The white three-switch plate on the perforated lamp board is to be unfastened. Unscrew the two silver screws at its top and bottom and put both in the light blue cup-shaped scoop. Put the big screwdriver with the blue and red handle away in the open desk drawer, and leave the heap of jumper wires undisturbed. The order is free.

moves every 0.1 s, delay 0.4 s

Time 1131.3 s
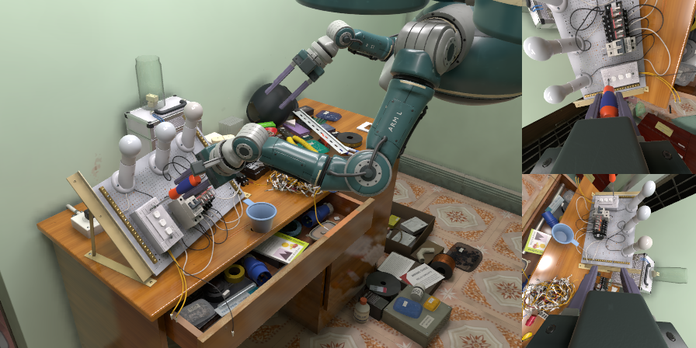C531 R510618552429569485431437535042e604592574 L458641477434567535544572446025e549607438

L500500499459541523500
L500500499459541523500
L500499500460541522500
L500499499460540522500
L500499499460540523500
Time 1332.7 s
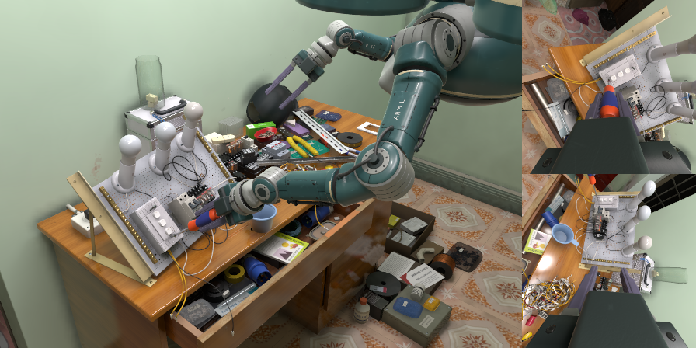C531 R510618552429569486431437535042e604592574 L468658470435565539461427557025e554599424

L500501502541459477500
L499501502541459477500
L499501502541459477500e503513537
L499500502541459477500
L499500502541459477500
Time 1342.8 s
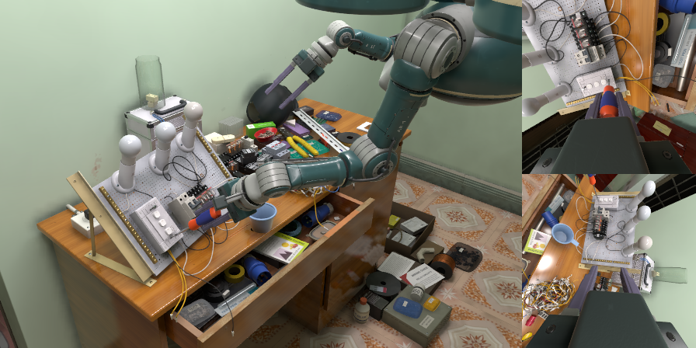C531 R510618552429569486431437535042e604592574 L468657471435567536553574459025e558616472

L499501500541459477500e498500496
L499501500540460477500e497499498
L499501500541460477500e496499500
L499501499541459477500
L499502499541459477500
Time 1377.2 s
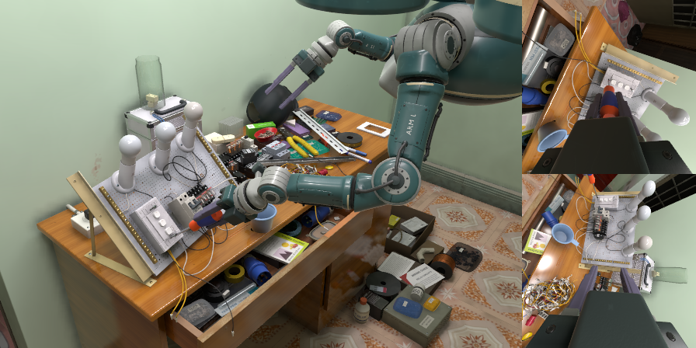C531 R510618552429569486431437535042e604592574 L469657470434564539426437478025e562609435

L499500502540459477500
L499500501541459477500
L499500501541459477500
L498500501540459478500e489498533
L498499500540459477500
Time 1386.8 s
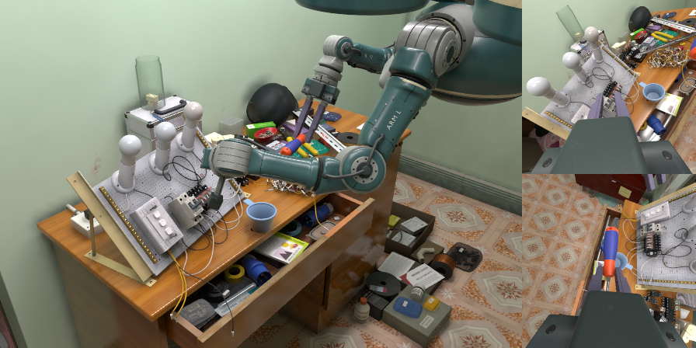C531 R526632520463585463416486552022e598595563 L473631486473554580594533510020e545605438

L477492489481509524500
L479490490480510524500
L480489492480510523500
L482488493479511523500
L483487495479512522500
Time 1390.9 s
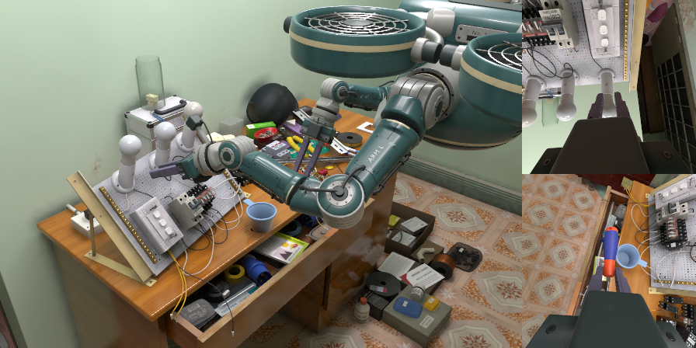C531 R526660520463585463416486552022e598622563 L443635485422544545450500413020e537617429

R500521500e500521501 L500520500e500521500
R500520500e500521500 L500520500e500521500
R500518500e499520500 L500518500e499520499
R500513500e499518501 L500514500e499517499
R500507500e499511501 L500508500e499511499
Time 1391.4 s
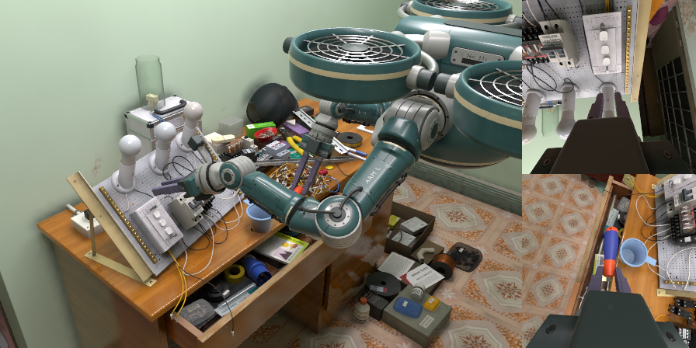C531 R526671520463585463416486552022e598633563 L443646485422544545450500413020e537628429

hold
hold
hold
hold
hold
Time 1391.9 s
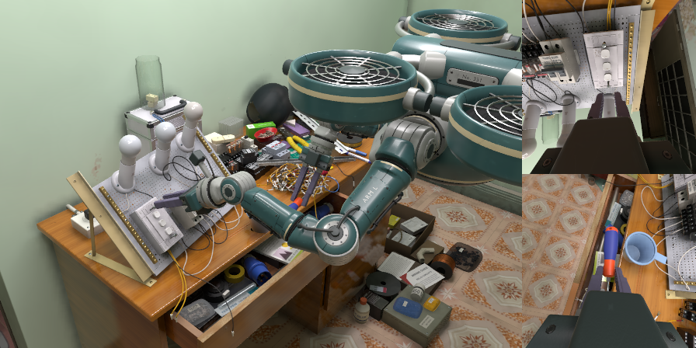C531 R527679520463585463416486552022e598642563 L444654485422544545450500413020e536638429

R500506501
R500512500
R500521500 L500500500
R500527500
R500533500
R500537500500501500500
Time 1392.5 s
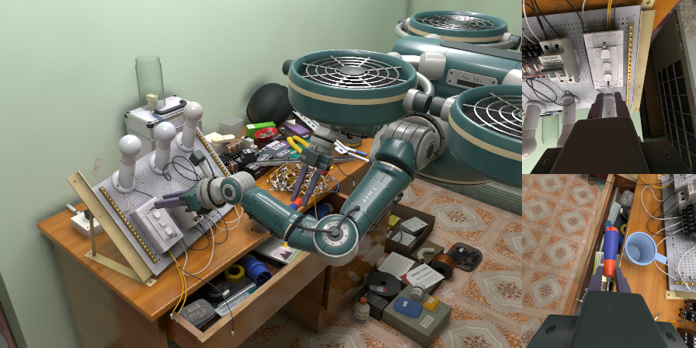C531 R526680520463585463416486552022e598642563 L444654485422544545450500413020e536638429

R500538500
R500536500
R500532500
R500527500
R500520500
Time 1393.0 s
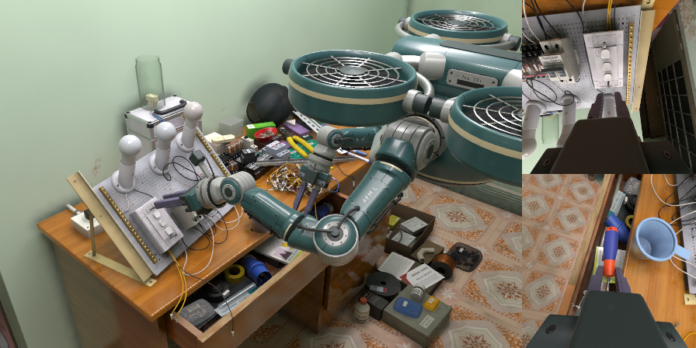C531 R526694520463585463416487552022e601647560 L444654485422544545450500413020e536638429

R500513500
R500507500
R500504500
hold
R500502501500500500511
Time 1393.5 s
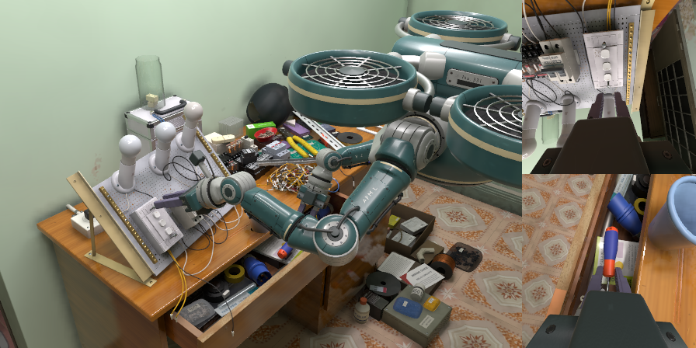C531 R526710520463585463416486553022e602650556 L444654485422544545450500413020e536638429

hold
hold
hold
hold
hold
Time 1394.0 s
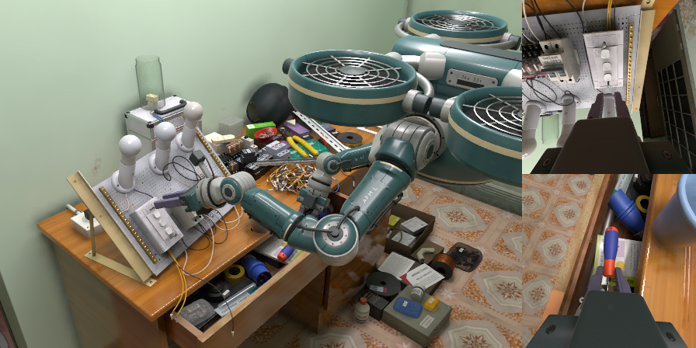C531 R526712520463585463416486553022e602650555 L444654485422544545450500413020e536638429

R500499499
hold
R500500500
hold
hold
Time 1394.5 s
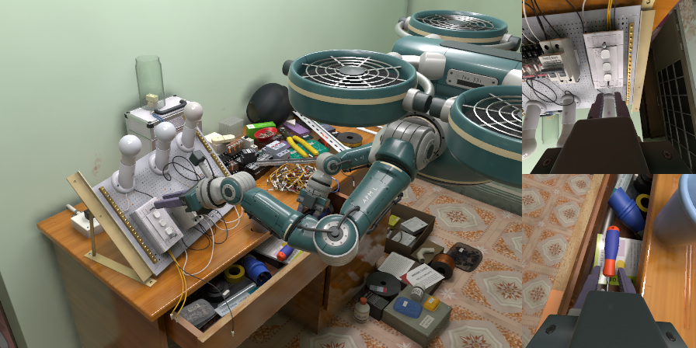C531 R526712520463585463416486553033e602650555 L444654485422544545450500413020e536638429

hold
R501496501
R502490502
R503480503
R503470504
R504461506
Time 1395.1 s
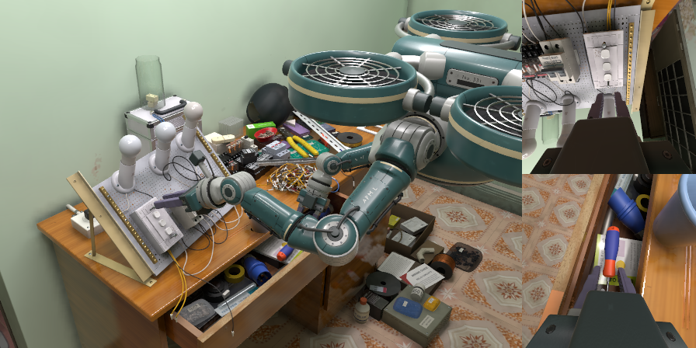C531 R526712520463585463416486553033e602650555 L444654485422544545450500413020e536638429

R506456508
R511455514
R515457520
R518461524
R519464525
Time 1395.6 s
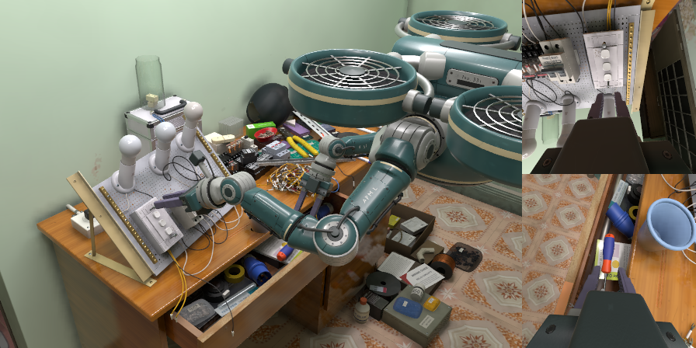C531 R528698522462585463416486553033e603649560 L444654485422544545450500413020e536638429

R515474520
R510482514
R505492506
hold
R500500500
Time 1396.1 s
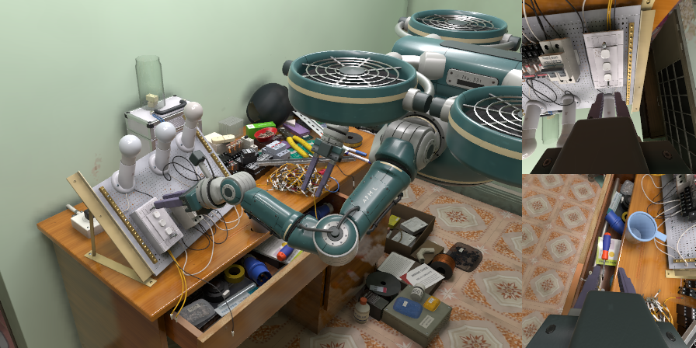C531 R536677533462585464416485553033e608645572 L444654485422544545450500413020e536638429

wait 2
L497502501
L495505503
L492508505
L490509506
L489510506
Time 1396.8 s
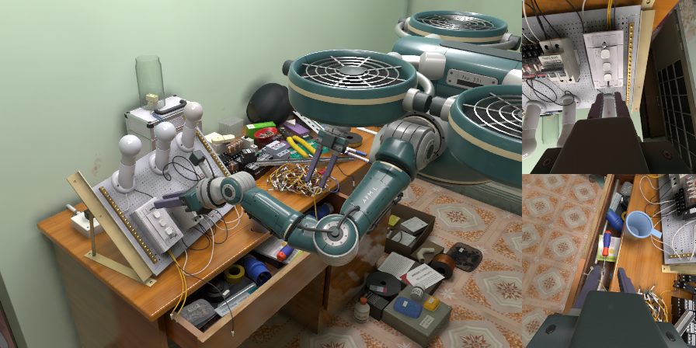C531 R538674536463585463416486553033e609643575 L443654485422544545450500413020e536638429

L490509505
L493507503
L496504502
hold
hold
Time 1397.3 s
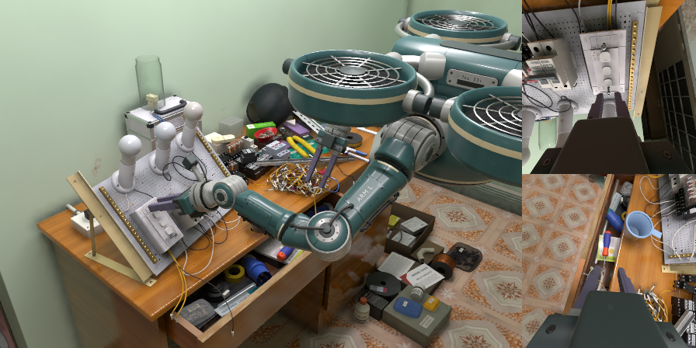C531 R538674536463585463416486553033e609643575 L439658487422544545450500413020e534638433

hold
L500500500500500500497
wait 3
L500500499500500500497
hold
L500500500500500500497
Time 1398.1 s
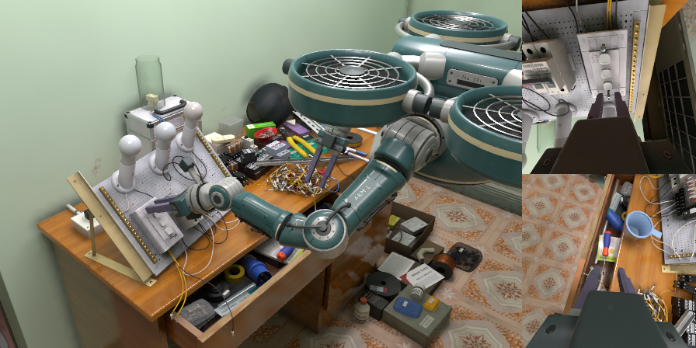C531 R538674536463585463416486553033e609643575 L437660488422544545450500413020e533639435

hold
L500500500500500500497
hold
L500500500500500500497
hold
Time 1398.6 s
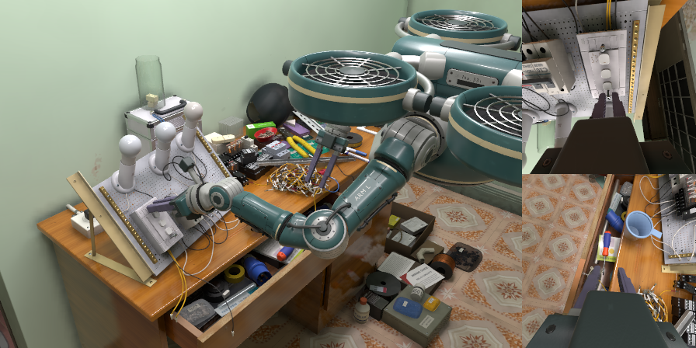C531 R538674536463585463416486553033e609643575 L437660488422544545450500413011e533639435

hold
L500500500500500500506
hold
hold
hold
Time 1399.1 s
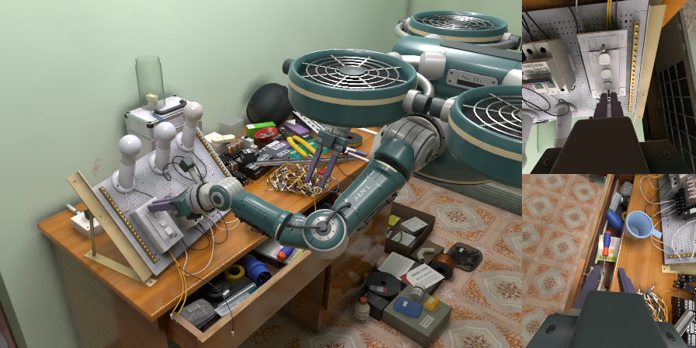C531 R538674536463585463416486553033e609643575 L437660488422544545450500413006e533639435

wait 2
L501499499
L503497498
L508493496
L513490495499501500500
L522491498497503497500
L531494504494506495500
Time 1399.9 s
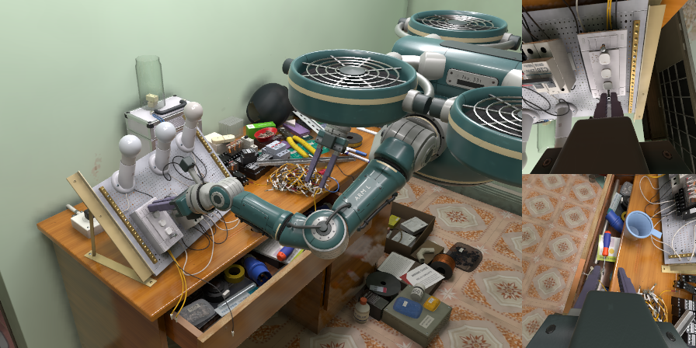C531 R538674536463585463416486553033e609643575 L438659488422544545450500413006e533639435

L539503513490510491500
L545511521487514488500
L549516526484517486500
L551519527483518485500
L552520527483517485500
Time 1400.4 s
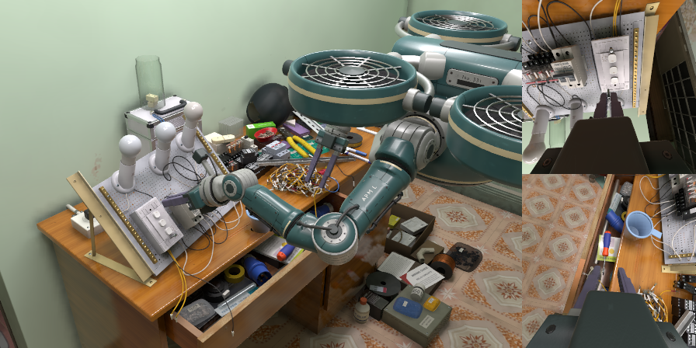C531 R538674536463585463416486553033e609643575 L448656488427550546445497416006e536636428

L552519526484517485500
L552518525484517485500
L551518525483518485500
L548516524484517486500
L544513522486515487500
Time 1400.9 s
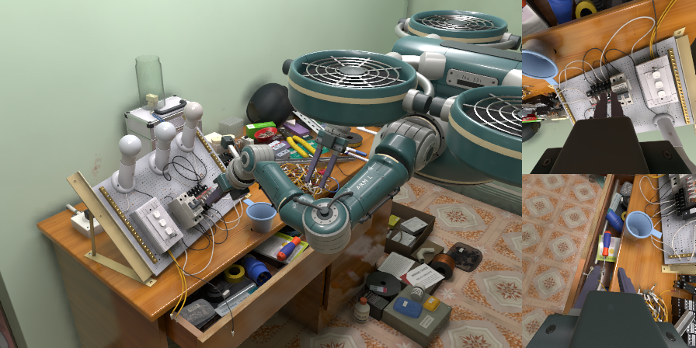C531 R538674536463585463416486553033e609643575 L474664500455577544423492437006e531628427

L534510516489511490500
L522507510493508494500
L512504505496504497500
hold
hold
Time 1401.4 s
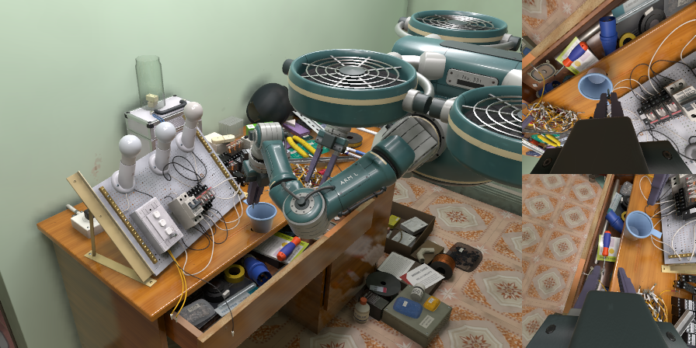C531 R538674536463585463416486553033e609643575 L498672512486595529407498463006e524633443

hold
hold
L500505502
L500510503
L500518505
L499523507
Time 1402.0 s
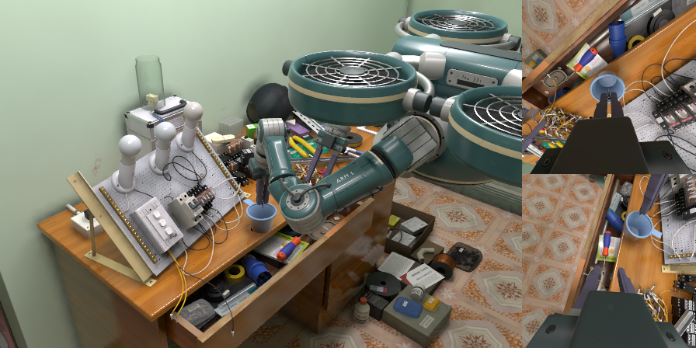C531 R538674536463585463416486553033e609643575 L503674514491597524405500467006e523634449

L499526507
L498525507
L498521506
L498515504
L499509502
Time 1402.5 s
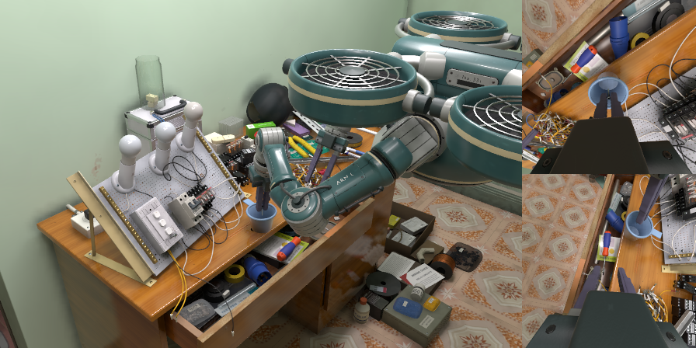C531 R538674536463585463416486553033e609643575 L502682516492597524405500467006e524637450

L500505501500500500510
hold
L500501500
hold
hold
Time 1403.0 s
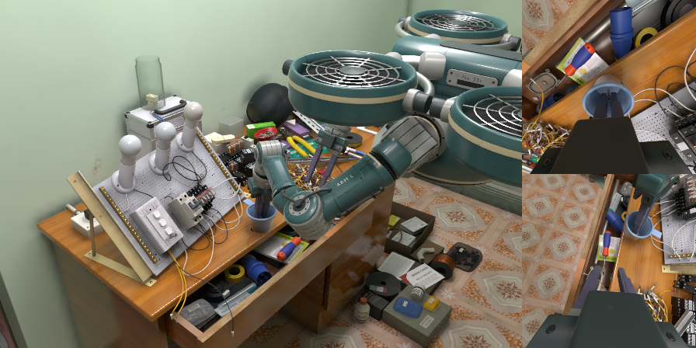C531 R538674536463585463416486553033e609643575 L502690518491597524406500467006e526640452

hold
hold
hold
hold
L500494499
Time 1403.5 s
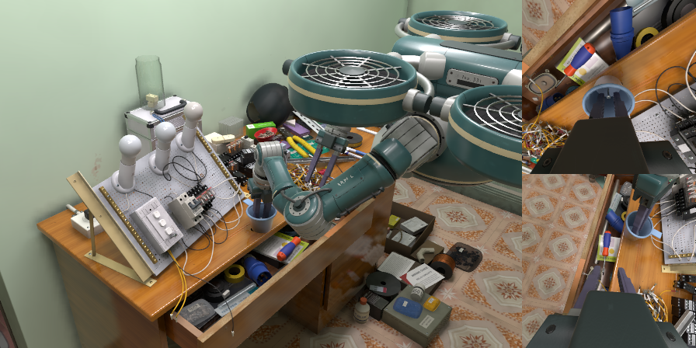C531 R538674536463585463416486553033e609643575 L502691518492597524406500467016e526640452

L501487497
L501477494
L501469491
L496465487500497500500
L490467483501494500504
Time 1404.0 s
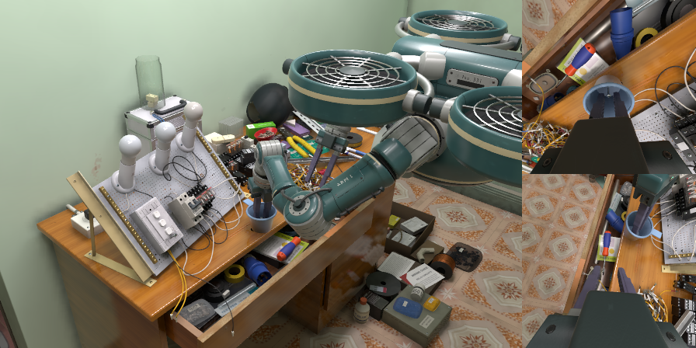C531 R538674536463585463416486553033e609643575 L502689518492597524405500467016e526640452

L479472478501490501500e498488487
L470478473501487501500
L463484470502484501500
L460489467502482502500
L459493466502481502500
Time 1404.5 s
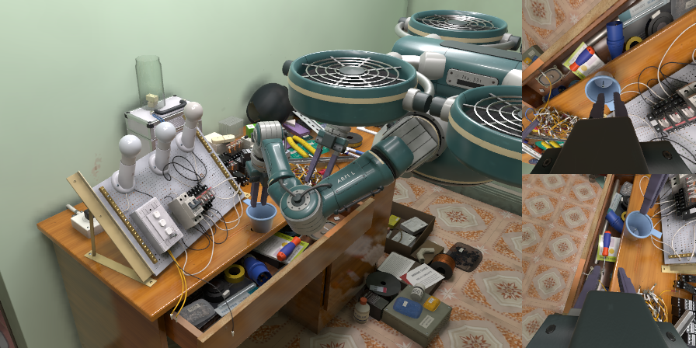C531 R538674536463585463416486553033e609643575 L499673512489596525408500462016e523634448

L458497466502481502500
L458501466502481502500
L458505466501482503500
L461508468501483503500
L465509472501485502500
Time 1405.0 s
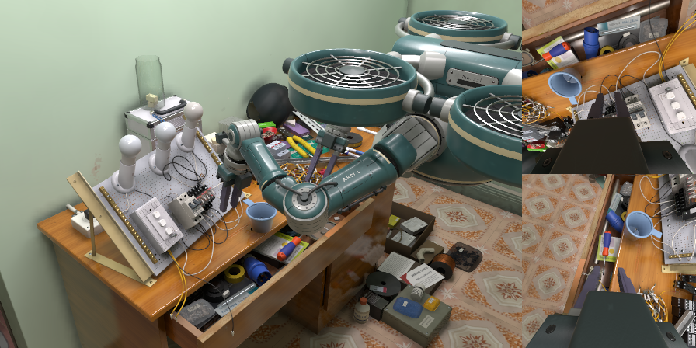C531 R538674536463585463416486553033e610643575 L479667496480595524423500436020e523627440

L473508479501488502500
L482507487500492502500
L491504494500496501500
hold
L500500500
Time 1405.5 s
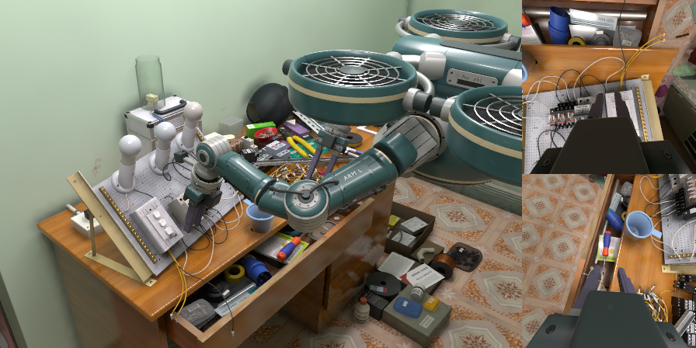C531 R538674536463585463416486553033e610643575 L459670480471594519446501416020e523625439

hold
hold
hold
hold
hold
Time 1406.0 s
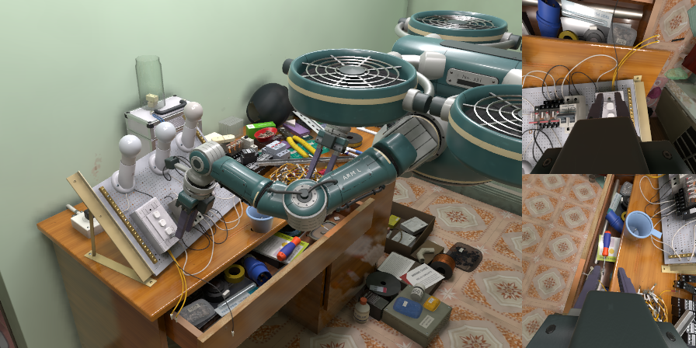C531 R538674536463585463416486553033e609643575 L456671477469593518450500413020e522625440

hold
hold
hold
L497502502
L495505503
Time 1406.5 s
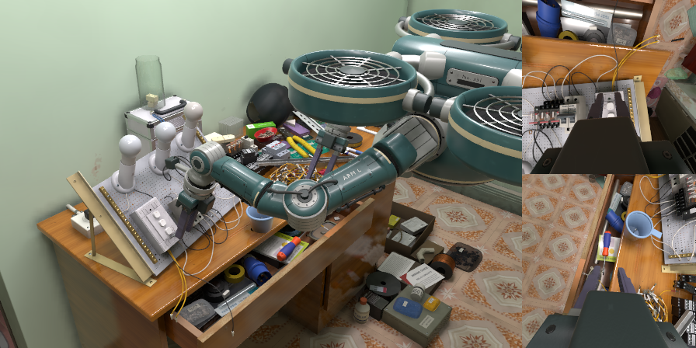C531 R538674536463585463416486553033e609643575 L456671477469593518450500413020e522625440

L492508505
L491509506
L490510506
L491508505
L494506503
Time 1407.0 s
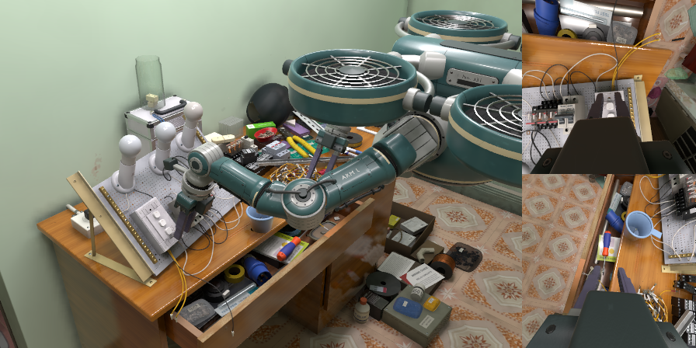C531 R538674536463585463416486553033e609643575 L455672478469593518450500413020e522626441

L496503502
L498502501
hold
hold
L500500500500500500497
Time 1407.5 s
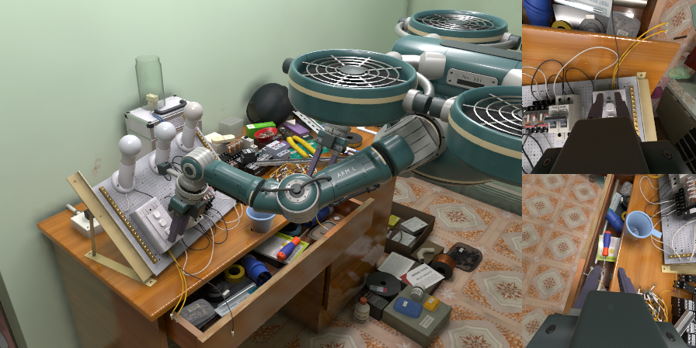C531 R538674536463585463416486553033e609643575 L451676481469593518450500413020e520627447

hold
hold
L500500500500500500497
L500500500500500500497
hold
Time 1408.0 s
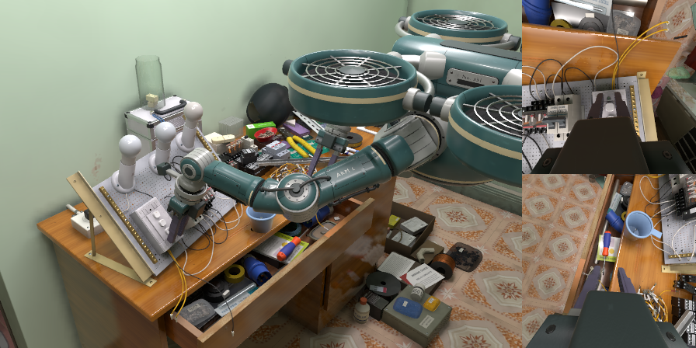C531 R538674536463585463416486553033e609643575 L450677481469593518450500413020e520627448

L500500500500500500497
hold
L500500500500500500497
hold
L500500500500500500497
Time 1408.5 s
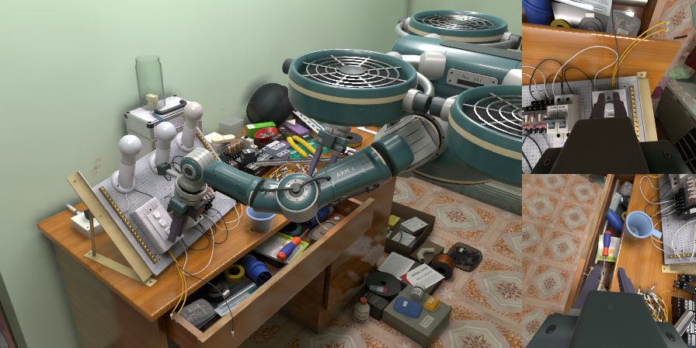C531 R538674536463585463416486553033e609643575 L450677481469593518450500413011e520627448

hold
hold
hold
L501499499
L503497498
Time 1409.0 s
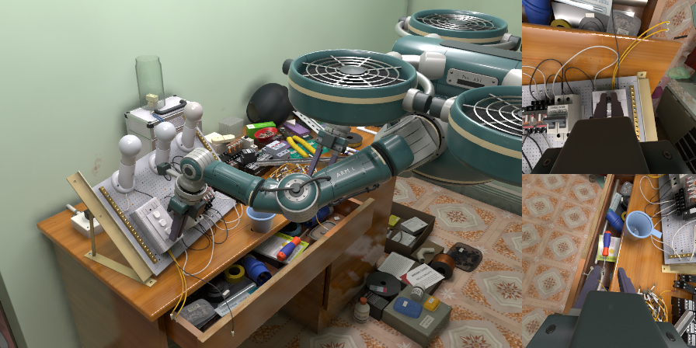C531 R538674536463585463416486553033e609643575 L450677481469593518450500413006e520627448

L507493496
L514488494499501500500
L523484496498505500500
L532485502497510500500
L536492513496517500500e509501482
L530498517496518500500e505502491
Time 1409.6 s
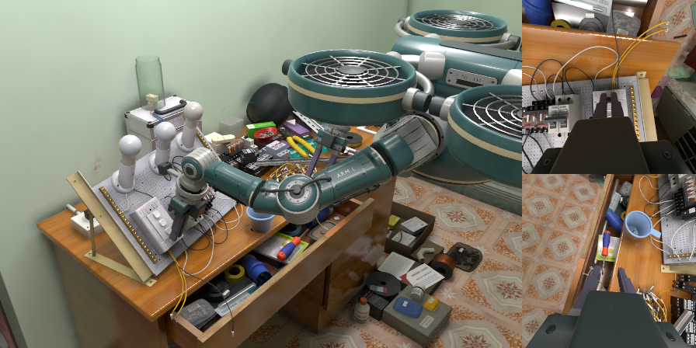C531 R538674536463585463416486553033e609643575 L451676480468593518450500413007e520627447

L516500511
L505500503499503500500
hold
hold
L497500498503498503520
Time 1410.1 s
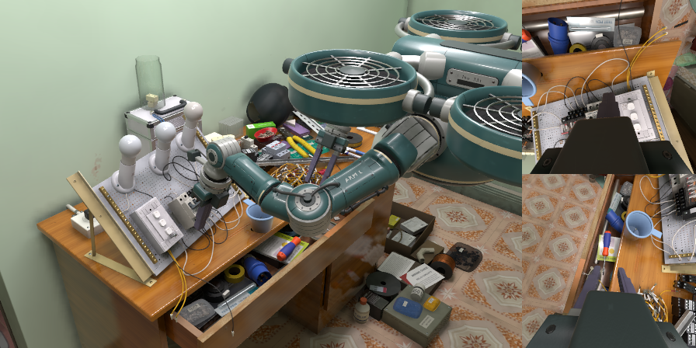C531 R538674536463585463416486553033e609643575 L466671484471594519432494427000e524626437

L493500496506496507500
L489501493510494510500
L486500492512493513500e515486472
L486499492513493515500e516486473
L487498494514493515500e518500480
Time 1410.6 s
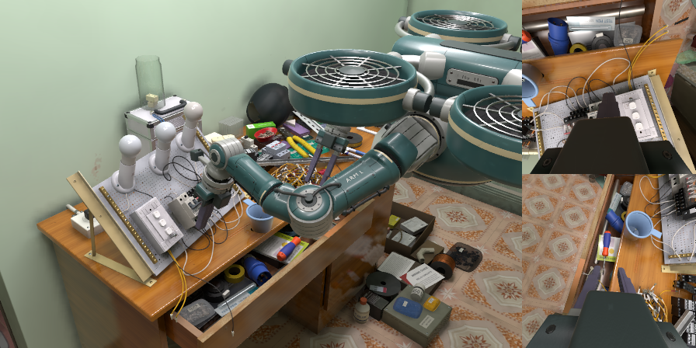C531 R538674536463585463416486553033e609643575 L465671484468592521433493426000e525626436

L487499494514493514500e520515487
L489500492511494511500
L491500493508495509500
L495500495505497505500
L498500498502498502500
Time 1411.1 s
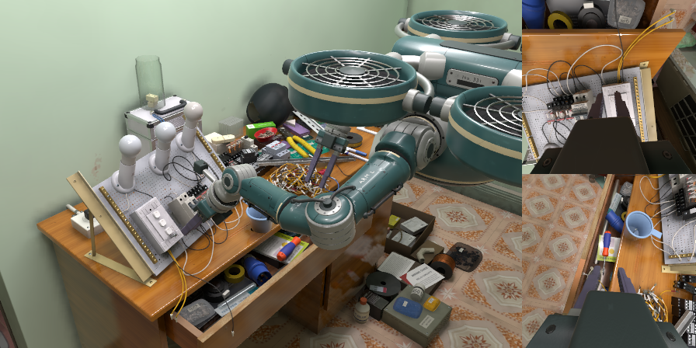C531 R538674536463585463416486553033e609643575 L458671480445576534444497417020e532623424

hold
hold
hold
L497504502
L494507504
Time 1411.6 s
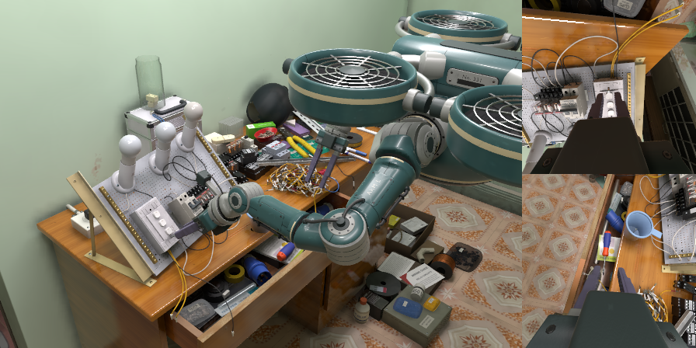C531 R538674536463585463416486553033e609643575 L455671478435565538450500413020e539629421

L490509506
L489510506
L491508505
L495505503
L498503502
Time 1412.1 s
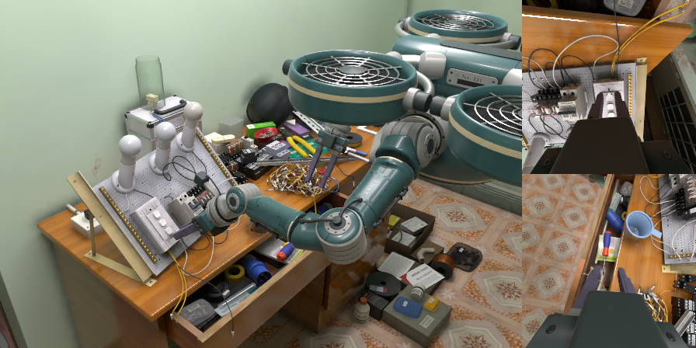C531 R538674536463585463416486553033e609643575 L453672479435566538450500413020e537630422

hold
L500500500
L500500499500500500494
hold
hold
